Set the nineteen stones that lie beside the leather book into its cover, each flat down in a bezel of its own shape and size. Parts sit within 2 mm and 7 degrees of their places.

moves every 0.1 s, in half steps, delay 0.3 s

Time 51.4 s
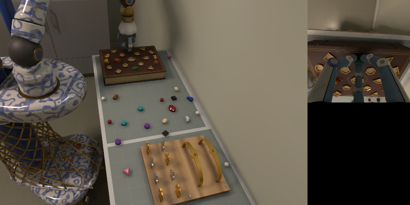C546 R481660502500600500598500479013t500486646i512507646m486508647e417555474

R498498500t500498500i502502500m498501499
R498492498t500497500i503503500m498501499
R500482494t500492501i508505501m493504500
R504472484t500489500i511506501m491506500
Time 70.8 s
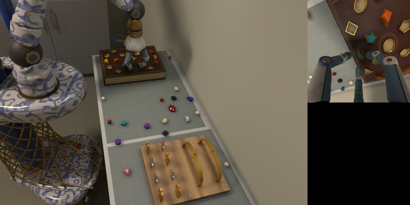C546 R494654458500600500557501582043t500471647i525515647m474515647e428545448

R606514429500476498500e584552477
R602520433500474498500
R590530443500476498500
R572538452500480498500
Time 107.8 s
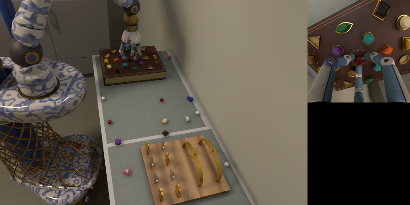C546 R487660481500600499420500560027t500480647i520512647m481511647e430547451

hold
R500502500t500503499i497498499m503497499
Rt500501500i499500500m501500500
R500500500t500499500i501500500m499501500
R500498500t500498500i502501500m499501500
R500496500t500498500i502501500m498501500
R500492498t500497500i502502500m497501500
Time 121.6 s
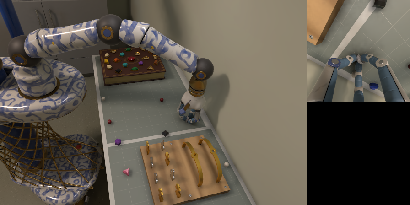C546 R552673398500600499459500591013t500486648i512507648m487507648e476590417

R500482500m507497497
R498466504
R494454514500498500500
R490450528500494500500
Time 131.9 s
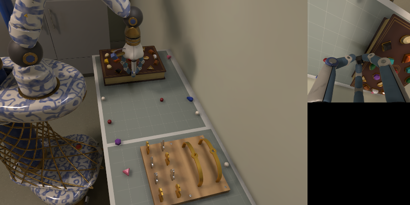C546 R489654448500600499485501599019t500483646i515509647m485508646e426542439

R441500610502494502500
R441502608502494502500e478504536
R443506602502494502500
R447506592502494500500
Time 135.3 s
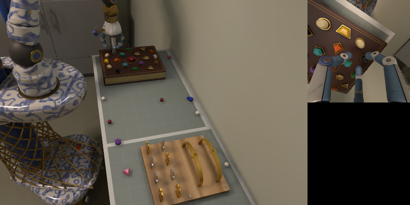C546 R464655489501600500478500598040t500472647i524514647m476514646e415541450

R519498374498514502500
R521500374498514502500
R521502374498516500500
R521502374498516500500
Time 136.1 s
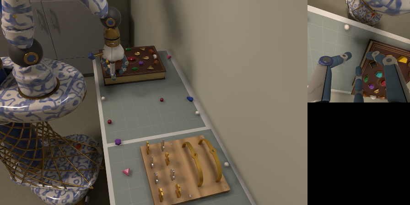C546 R472653436500600501499499600041t500471647i525514647m475514647e412536429

R521508374498514500500
R521512372498514500500
R521514372496514500500
R521518376496514498500
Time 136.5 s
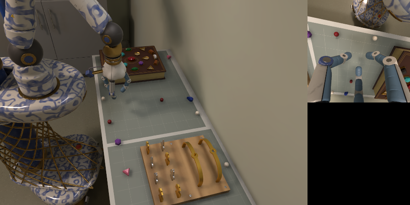C546 R476654409499600501509499600041t500471647i525514647m475514647e417537427

R521524382498514498500
R517532398498514500500
R513536418498510500500
R510536446498506498500e546528478
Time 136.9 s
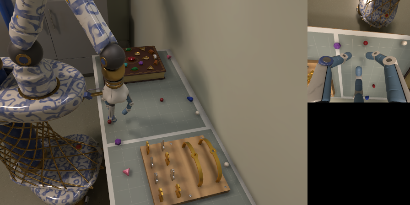C546 R480658383499600501520499598041t500471647i525514647m475514647e430542424

R506534470498504498500
R504524488
R502512496
R500504498
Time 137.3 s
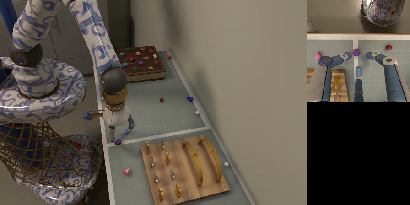C546 R482665368499600501526499597041t500471647i525514647m475514647e443549416

hold
hold
hold
R498512500t500505500i495497500m504498500
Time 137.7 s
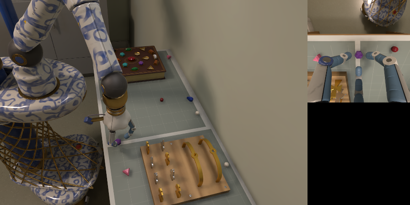C546 R483668367500600500527500596041t500471647i525514647m475514647e446551415

R498524500
R498526500t500505500i495497500m504498500
R500520500t500505500i495497500m504497500
R500510500t500505500i495497500m504497500
R500504500t500505500i495497500m504497500
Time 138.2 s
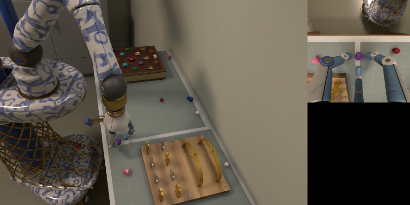C546 R482671367499600500527500596035t500475647i522513647m478513647e447552415

Rt500505500i495497500m504498500
Rt500505500i495497500m505498500
Rt500503500i497498499m505498500
Rt500502499i496498498m503498499
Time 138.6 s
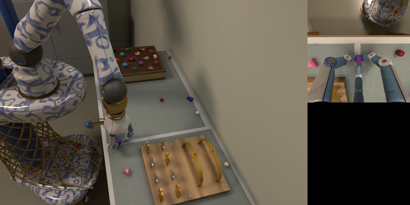C546 R482673367499600500527500596023t500481647i516509647m482510647e448553414

Rt500505497i492495495m507496496
Rt500506497
R500496500t500505498i493496497m506497497
R500484500t500505498m505497497
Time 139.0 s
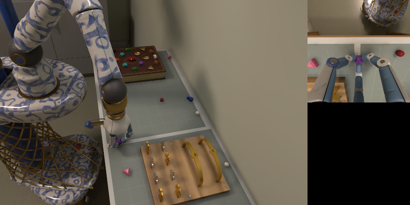C546 R482673367500600500527500596018t500483647i514508647m484509647e448553414

R500470504
R500460514
R502456526500502500500
R504458546
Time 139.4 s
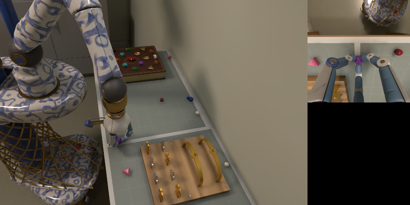C546 R482671367500600500527500596018t500483647i514508647m484509646e448552414

R504460562500504502500t500506497i493495496m507496497
R507464582500504502500e462478546
R509470596502506500500e458480546
R509476610502506500500
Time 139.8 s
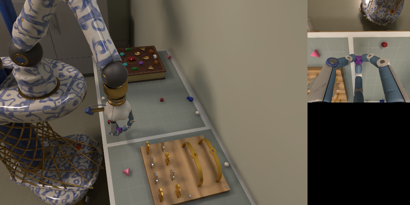C546 R483662375500600500528500596018t500483647i514508647m484509646e441547419

R509478616
R509482620500504502500
R511486622502506502500
R511490622502506500500e478496536
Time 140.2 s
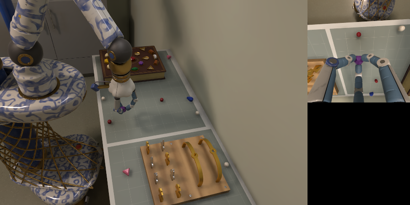C546 R485656396500600500532500595017t500483646i514508647m484509646e432543428

R509492622502506500500
R509494624502506500500
R509496622502506500500
R509498622502506500500
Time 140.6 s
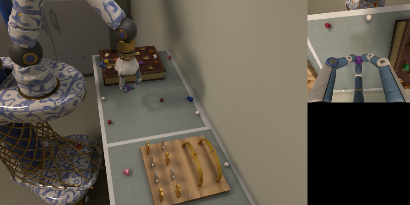C546 R487653422500600499535501594017t500483646i514508647m484509646e425541435

R511498624502506500500
R511500622502504500500e504520556
R511502622502504500500
R509502622502506500500
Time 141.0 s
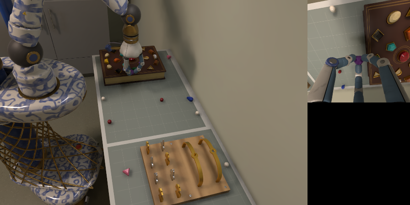C546 R489652448500600499540501592017t500483646i514508647m484509646e423542443

R511504620502506500500
R509510612502504500500
R509514600502504498500
R506518572e506530542
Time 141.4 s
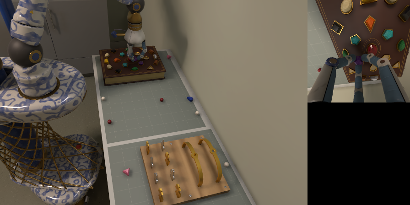C546 R491653474499600499543501590017t500483646i514508647m484509646e424547456

R504518542502502500500
R502516516
R502510502
hold
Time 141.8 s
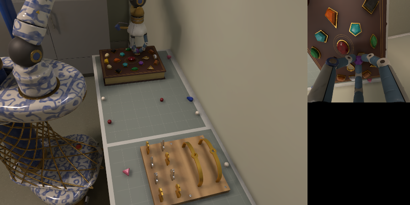C546 R493656493500600499546501589017t500483646i514508647m484509646e426554467

hold
R500500500
hold
hold
R500502500500498500500
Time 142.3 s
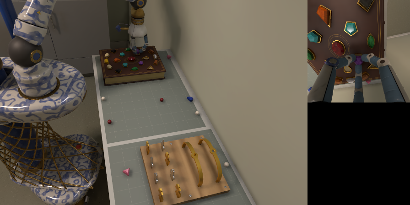C546 R493658494500600500546501589017t500483646i514508647m484509646e427555468

R500506498
R500508498500498498500
R500508500
R500506500
R502506500
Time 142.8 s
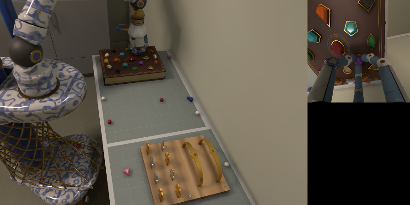C546 R493659494500600499545501589017t500483646i514508647m484509646e427556468

R500504500
R500502500
hold
hold
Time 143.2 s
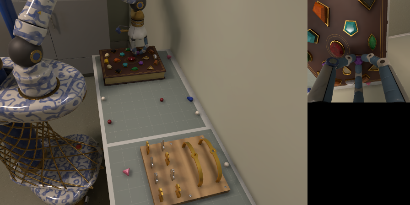C546 R493660494501600500545500589017t500483646i514508647m484508646e428556469

R500504500t500503499i496498499m503498499
Rt500501500i499500500m501500500
R500502500t500499500i501500500m499501500
R500500500t500498500i502501500m498501500
R500498500t500498500m498501500
R500492500t500497500i503501500m498501500
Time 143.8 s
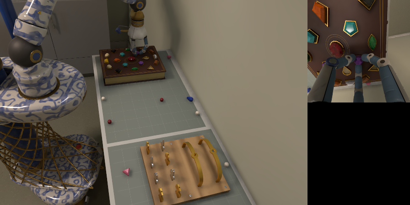C546 R493660494501600500545500589018t500483647i514508647m484509646e428556469

R504480504500502500500t500491500i508505500m493504500
R514468512500506500500t500492500m494504500
R536470532502520498500
R562478550504534498500
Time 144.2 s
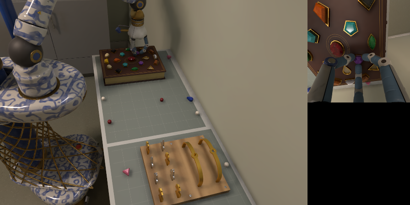C546 R493659495501600499545500589024t500480647i517509647m482510646e427556469

R590492559504546498500
R608502555504552496500
R614514539504552494500
R610524521504548494500
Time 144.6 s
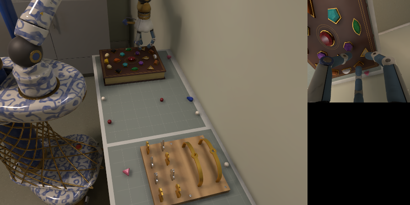C546 R503654503502600501560499580038t500473647i523514647m476513647e431560471

R596536505506544494500
R578546499504538494500
R550548498504528496500
R528546498504520496500
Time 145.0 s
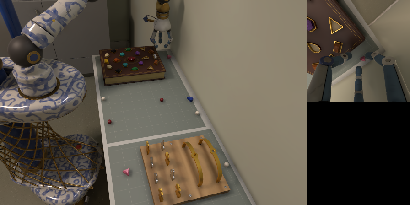C546 R527657510505600500585496552039t500473647i523514647m476514647e448580476

R514532498
R504520500
R502508500500500500500
hold
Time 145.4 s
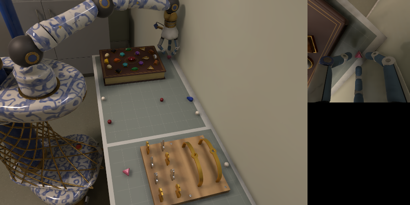C546 R536667509507600501593493535039t500472647i523514647m476514647e458594474

hold
hold
R500510500t500503500i496498499m502499500
R500522498500502500500t500505500i495497499m504498500
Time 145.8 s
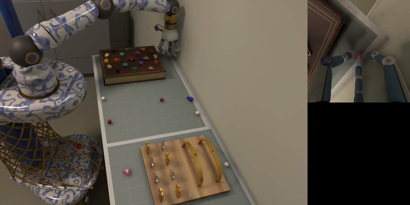C546 R536668509507600501593493535039t500473647i523514647m476514647e459596474

R500524498t500505500i495497500m504498500e494510508
R500520498t500505500i496497500m504498500
Rt500505500i496498500m504498500
R500504498t500505500i495497500m504498500
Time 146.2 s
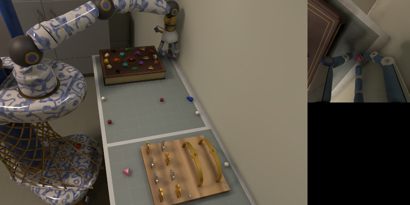C546 R536672509507600501594493534032t500476647i520512646m478512647e459597474

Rt500505500m504498500
Rt500505500i496497500m504497500
Rt500505500i495497500m504497500
Rt500505500i495497500m504497500
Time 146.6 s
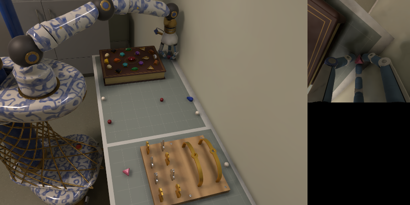C546 R536674509507600501594493534021t500482647i515509647m483510647e458598476

Rt500505500i495497500m505498500
Rt500502499i496498498m504498498
R500498500t500505497i492496495m508496496
R500482500500498500500m508496495
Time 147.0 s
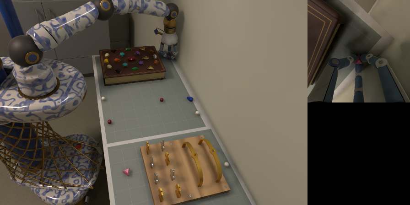C546 R536673509507600501594493534012t500487647i512507648m486508647e458598476

R496464502500494500500m507496496
R484448506500484500500
R468440512500470500500
R446442518500460500500
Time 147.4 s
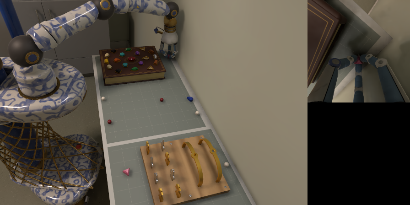C546 R536671509507600501593493535011t500487647i511506647m487507647e458597475

R426454521500456500500
R410468513498452500500
R400482499498448500500
R402492479498450502500e428420486
